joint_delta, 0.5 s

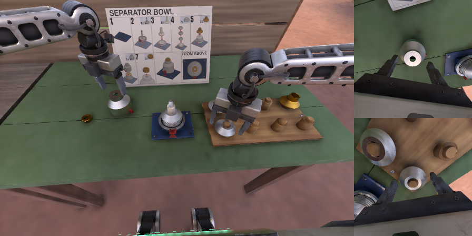R joints 96 49 -108 119 -93 77 -80, 374 -178 50, -1 0 -100, -50 -87 0, 86. L joints 95 39 -97 84 -86 86 21, 512 204 104, 0 0 -100, -40 -92 0, 76. Torso joints 378. Base. Head -3 52. Camera 115 -3 425, 62 -3 -78, -4 -100 0

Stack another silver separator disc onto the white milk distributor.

R495499498499493496501500 B500500500 E500500
